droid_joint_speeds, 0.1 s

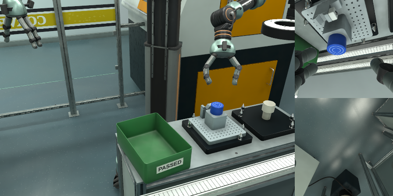R joints 53 0 55 0 -108 -90, 657 -237 312, 0 0 -100, 0 100 0, 126, tips 0 -75 146, 12 74 147, -12 74 147. L joints -32 55 119 16 -54 -34, 413 443 187, 54 19 -82, -34 94 0, 72, tips 0 45 146, 12 -44 147, -12 -44 147. Torso joints 945. Camera 1336 587 602, -79 -38 -48, -43 90 0

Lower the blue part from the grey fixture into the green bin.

[0.01, 0.00, -0.02, 0.00, 0.01, 0.00, 0.00, 0.000, 0.000, 0.000, 0.000, 0.000, 0.000, 0.000, 0.000, 0.000, 0.41, -0.61, -0.33, -0.01, -0.09, -0.69, 0.44, 0.000, 0.000, 0.000, 0.000, 0.033, 0.000, 0.000, 0.033, 0.000, 0.001]
